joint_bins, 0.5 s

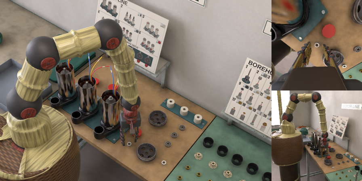R joints 28 26 51 94 1 9 -76, 415 -201 47, -1 1 -100, 74 -68 -1, 44. Torso joints 387. Base. Camera -481 -851 1594, 56 39 -73, 60 -80 4

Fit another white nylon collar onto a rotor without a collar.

128 137 131 121 126 121 131 86 128 128 128 128
